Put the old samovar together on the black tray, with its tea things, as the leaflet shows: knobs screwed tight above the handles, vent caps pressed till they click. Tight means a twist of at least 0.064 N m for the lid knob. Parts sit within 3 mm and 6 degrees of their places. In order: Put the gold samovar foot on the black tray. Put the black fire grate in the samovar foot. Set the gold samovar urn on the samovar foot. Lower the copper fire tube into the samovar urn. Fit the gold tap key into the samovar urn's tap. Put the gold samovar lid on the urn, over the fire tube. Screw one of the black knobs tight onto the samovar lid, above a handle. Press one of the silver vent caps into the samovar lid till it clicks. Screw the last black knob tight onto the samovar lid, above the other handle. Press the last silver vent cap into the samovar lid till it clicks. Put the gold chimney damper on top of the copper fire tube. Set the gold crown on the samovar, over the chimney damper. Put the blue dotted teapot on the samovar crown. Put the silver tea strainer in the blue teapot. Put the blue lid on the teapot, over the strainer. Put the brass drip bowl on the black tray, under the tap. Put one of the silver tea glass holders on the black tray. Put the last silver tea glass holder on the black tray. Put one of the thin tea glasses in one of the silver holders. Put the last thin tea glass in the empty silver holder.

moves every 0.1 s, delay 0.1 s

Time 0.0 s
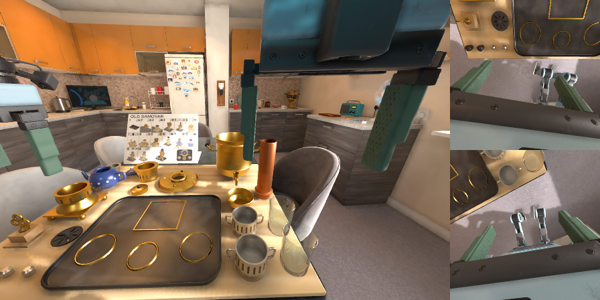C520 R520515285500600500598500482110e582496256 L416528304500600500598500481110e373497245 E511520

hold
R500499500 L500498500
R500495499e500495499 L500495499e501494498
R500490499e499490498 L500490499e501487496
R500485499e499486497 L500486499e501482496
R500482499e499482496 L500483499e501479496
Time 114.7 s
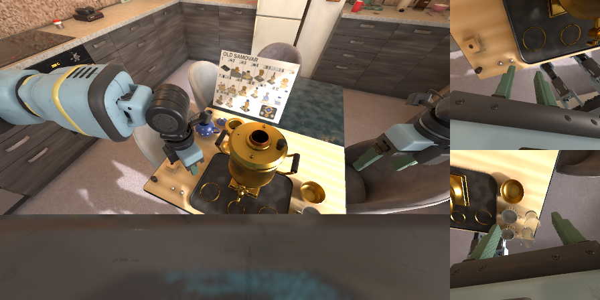C554 R594581298500600500600500502088e645536241 L472600305500600500566500425034e397533296 E500554

L480536498500467500500e485517492
L480537498500466500500
L481537498500466501500
L483537499500466501500
L484538499500467500500
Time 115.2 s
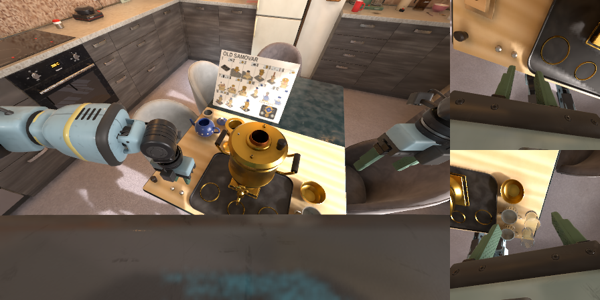C554 R594581298500600500600500502088e645536241 L462620303500600500598500480034e389544291 E500554

L485538499501467500500e492521490
L487536499501468500500e495520492
L492531499500476500500
L496524499500486500500
L498511500501493500500
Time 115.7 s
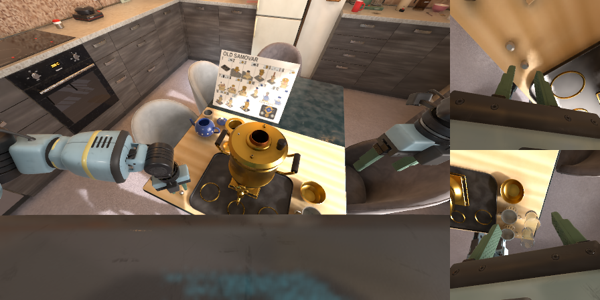C554 R594581298500600500600500502088e645536241 L456639303500600500594500534034e385556286 E500554

L499504499500498500500
L500500500
hold
hold
hold
L500508500
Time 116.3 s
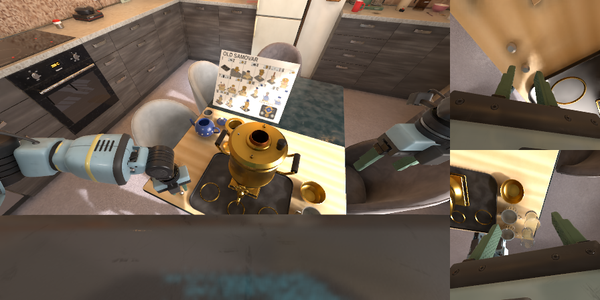C554 R594581298500600500600500502088e645536241 L455641303500600500593500537034e385558286 E500554

L500515500501500500500
L500515500
L500511500
L500506500
L500502500
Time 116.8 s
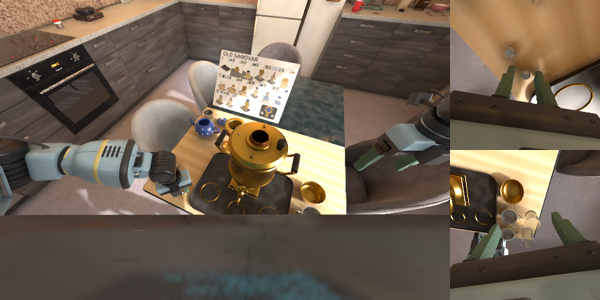C554 R594581298500600500600500502088e645536241 L455647303500600501593500537034e386561286 E500554

hold
L500500500500500500466
hold
hold
hold
hold
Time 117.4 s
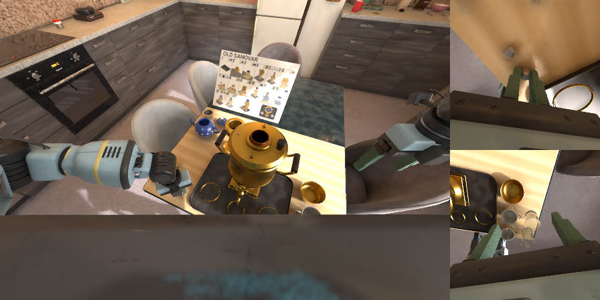C554 R594581298500600500600500502088e645536241 L455647303500600501593499537016e386561286 E500554

hold
L501488500
L503474500e498484503
L508462500500502500500
L514456500499503500500
L519453500499504500500
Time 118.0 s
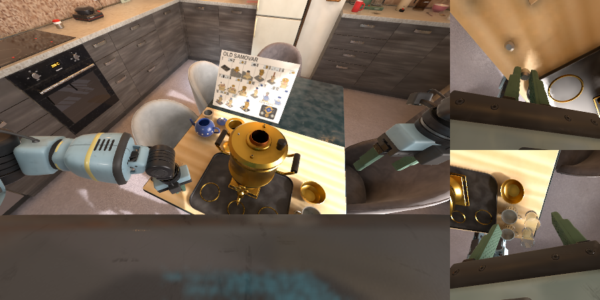C554 R594581298500600500600500502088e645536241 L457637303500600502593499536016e386556287 E500554

L522453500500504501500e514476514
L523454500500504501500e517475515
L524454500499504500500e518476514
L525455499499503500500e519477513
L526455500500503500500e522476512
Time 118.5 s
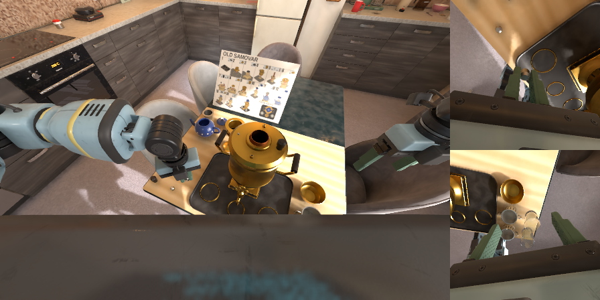C554 R594581298500600500600500502088e645536241 L469611303500600501596500529016e393543294 E500554

L527456500500504500500e524476511
L528458500499504500500e525477510
L530458500499504500500e528478510
L531459500500504500500e529476508
L533461500500503500500
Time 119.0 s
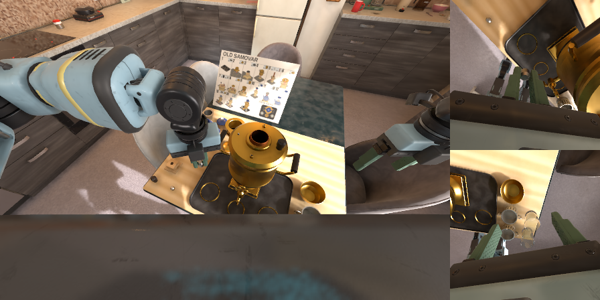C554 R594581298500600500600500502088e645536241 L484587303499600500598500522016e407530300 E500554

L535462500500503500500
L538467500500504500500
L541473501500504500500
L544489501500504500500
L543505500501503499500
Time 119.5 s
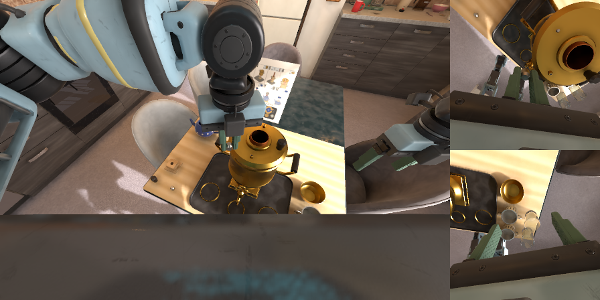C554 R594581298500600500600500502088e645536241 L504568303499600500599501515016e427520304 E500554

L528517500501502499500
L512521500
L502514501
L500505501
L500500500500501500500
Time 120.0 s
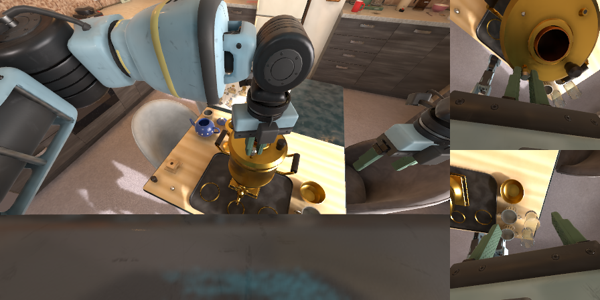C554 R594581298500600500600500502088e645536241 L517574303499600501599501512016e440523305 E500554

hold
L500500500
L500501500
L499504500e500498500
L499507500
